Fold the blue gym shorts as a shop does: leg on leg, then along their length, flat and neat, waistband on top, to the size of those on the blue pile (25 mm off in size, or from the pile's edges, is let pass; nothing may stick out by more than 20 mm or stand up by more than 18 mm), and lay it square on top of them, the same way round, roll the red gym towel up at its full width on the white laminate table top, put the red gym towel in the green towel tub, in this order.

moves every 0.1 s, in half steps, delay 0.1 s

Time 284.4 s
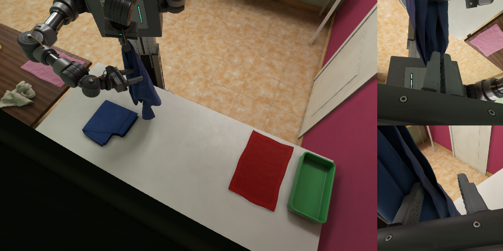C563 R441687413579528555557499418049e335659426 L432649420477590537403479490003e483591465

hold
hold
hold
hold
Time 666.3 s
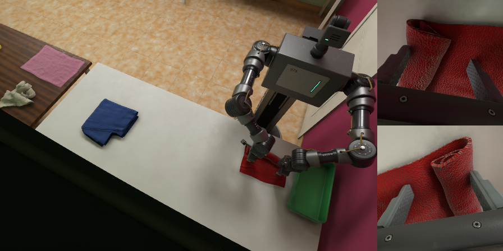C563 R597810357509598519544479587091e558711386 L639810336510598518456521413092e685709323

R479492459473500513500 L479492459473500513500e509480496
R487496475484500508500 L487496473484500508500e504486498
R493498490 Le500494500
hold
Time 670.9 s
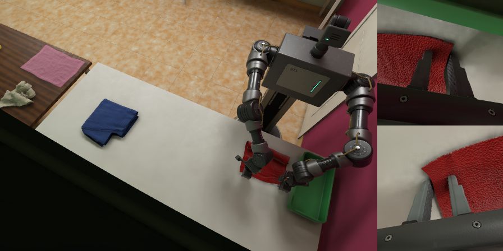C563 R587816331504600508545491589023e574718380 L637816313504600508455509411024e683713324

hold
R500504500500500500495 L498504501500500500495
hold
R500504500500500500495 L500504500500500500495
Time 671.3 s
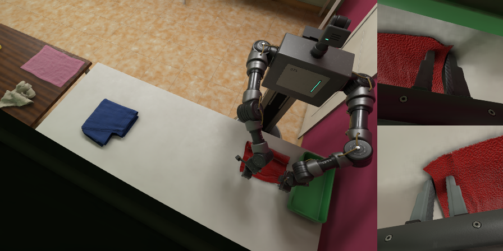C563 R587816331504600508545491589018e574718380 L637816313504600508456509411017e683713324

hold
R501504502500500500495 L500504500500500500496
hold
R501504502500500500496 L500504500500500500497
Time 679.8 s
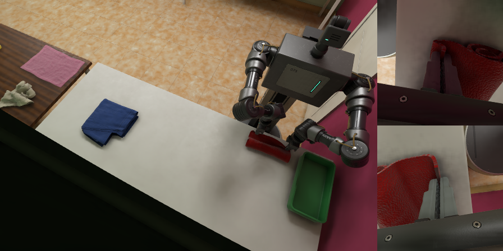C563 R614814396495599491545510589003e569716382 L659814368495599491455490411003e681715325

R504500507 L507498514
R503498505500500500523 L505498511500500500523
R504496507 L504496509
R504494509500500500507 L504496512500500500506
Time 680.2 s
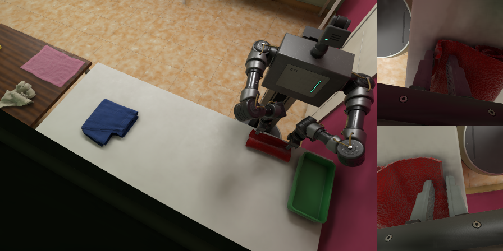C563 R615814398495599491545510589026e571716381 L661814372495599491455489411026e677716327

R504490507502500499500 L505490511502500499500
R502480504504500498514 L504480507504500498514
R497462495505500497500 L499462498505500497500
R493448481504500498522 L492448488505500497523
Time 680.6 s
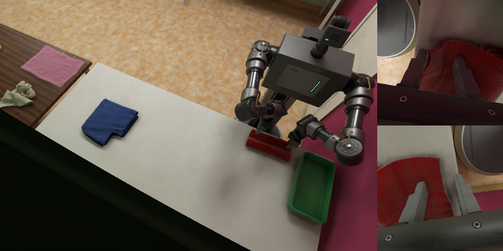C563 R616812399496600492545509589045e571714381 L661812374496600492455491411046e676714327

R484440454 L476440465
R474444426502500499530 L458442443500500500530
R467462403 L444460425
R463480400e457472522 L442480420e534470492
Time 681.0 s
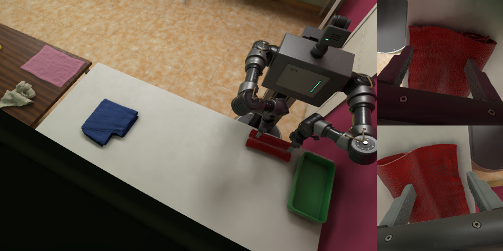C563 R612800388497600494545507589088e560701385 L655799365497600493455493411089e685699324

R473492433 L461494444
R489498474 L487498478500500500500
hold
hold
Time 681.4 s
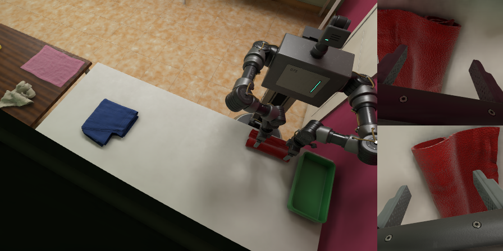C563 R607798377497600495545506589090e557699387 L649798356497600494455493411090e688697323

hold
hold
hold
L500502500
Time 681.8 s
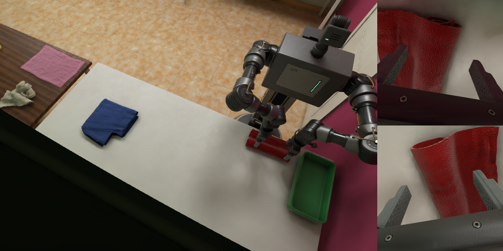C563 R608798377497600494545506589090e558699387 L649798356497600494455493411090e688697323

hold
L500502500
hold
hold
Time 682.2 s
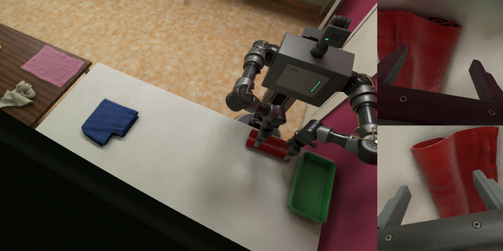C563 R608798377497600494545507589090e558699387 L649798356497600494455493411090e688698323

hold
R498528496496500502508 L502528504498500501509
R497556495495500503510 L504556507496500502510
R498568496495500503500 L504568507495500503500
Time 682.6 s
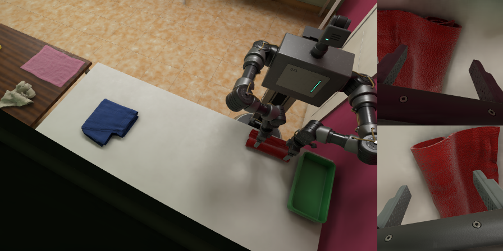C563 R608801377496600493545508589090e558704386 L649802357497600493455492411095e686703323

R499558498 L502558504495500503500
R501542502496500502500 L501542502
R500528500496500502495 L500526500496500502495
R499514498495500503500 L499514498495500503500
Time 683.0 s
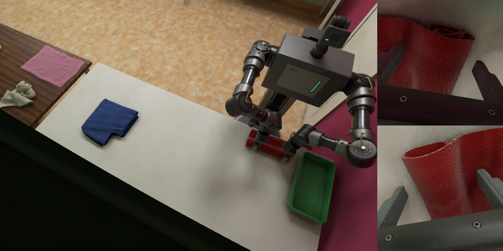C563 R607812376495599490545511589100e560712385 L649812357495599490455489411100e685712323

R498504496490500503500 L496506497491500504500
R498500496489500505495 L498500496489500505495
R498500496489500505500 L499500498487500506500
R499500498487500506495 L501500497487500506495
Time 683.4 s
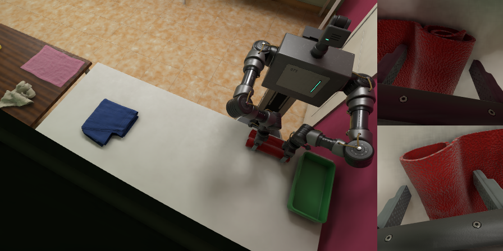C563 R607814375492598484544518588090e562713384 L649814356492598484456482412091e682713324

R497500499487500506500 L499502498487500506500e472500512
R498502501484500508495e536496487 L498504496484500508495
R497504499480500510500 L498504496479500511500
R499504498484500508495 L498506496484500508495
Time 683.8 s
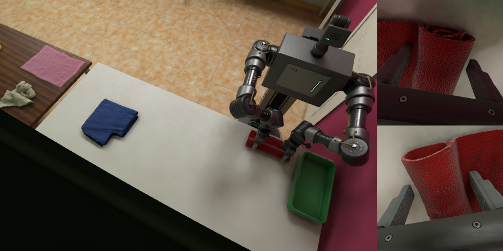C563 R607813376488596475543528586079e568712382 L649813357488596475457472414081e676712327

hold
R497508495496500502495 L496510493496500502495
hold
R497508495498500501495 L499508494496498502495
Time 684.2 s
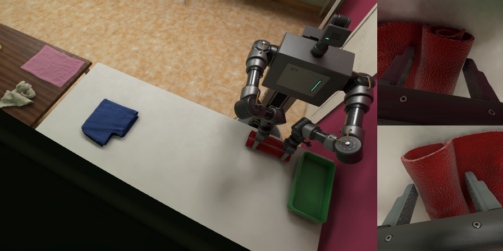C563 R607813376486594470542533584069e570712381 L649813357485595471457468416069e674713328

hold
R496506496499500503495 L499506494496500502495
hold
R498504496498500501495 L500506496498500501495
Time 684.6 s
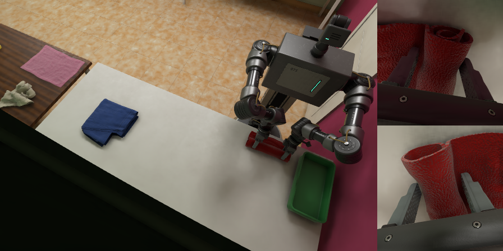C563 R607813376485594470542533585058e570712381 L649813357485594470458467416059e673713328

hold
R497504499500500500495 L499504498498500501495
hold
R497504499500500500495 L501504497500500500495
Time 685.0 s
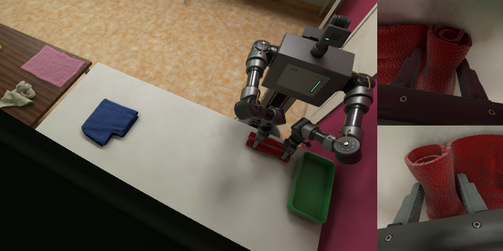C563 R607813375485594470542533584048e570712381 L649813357484594470458466416049e673714328

hold
R499502498500500500495 L501504497499500498495
hold
R500502500501500502495 L499502498500500500495
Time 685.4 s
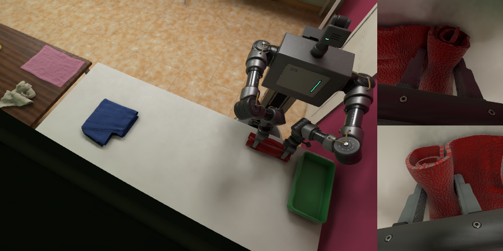C563 R607813375486594470542533584040e570713381 L649813357485594470457466416040e673714328

hold
R500502500500500500497 L501502497500498500497
R498500501 L501500497
R496490497505500497500 L500490496504500498500
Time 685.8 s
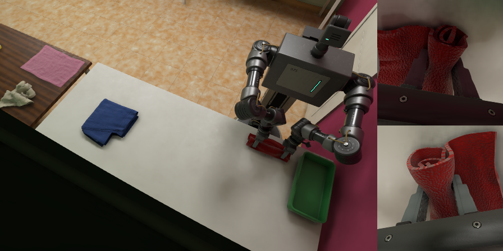C563 R607813375485594470542534584034e570712381 L649813356485594470458466416033e673714328

R494478492511500495500 L496478491511500495500
R492464484521502492500 L492464479519500488500
R488454477528502488500 L486452471526500485500
R483448466532500484500 L481448462532500484500
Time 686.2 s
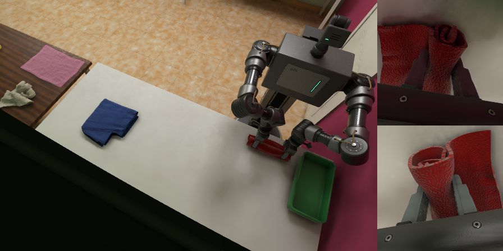C563 R606809374488597477543526586033e565708383 L648809354489597476457474414033e679709325

R480452461533500481500 L477452458535500485500
R478462455535500480500 L474462453537500484500
R477474454536500482500 L475474450536500482500
R479488459536500482500 L479488454536500482500
